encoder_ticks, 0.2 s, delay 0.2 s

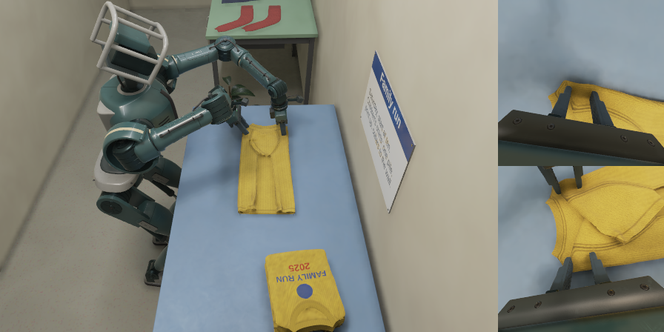R joints 107 -19 -114 89 -103 71 -67, 407 153 799, 51 -1 -86, -1 -100 1, 32. L joints 97 28 -107 79 93 -72 50, 568 147 797, 14 -1 -99, -1 -100 1, 35. Torso joints 261. Base. Camera 456 -1130 1906, -2 69 -72, 100 0 -3
3269,1834,750,3061,881,2857,1284,32,3151,2368,827,2946,3104,1233,2618,35,261,0,0,2048

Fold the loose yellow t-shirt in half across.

3266,1834,748,3058,882,2855,1280,35,3147,2365,825,2940,3103,1234,2615,35,260,0,0,2048
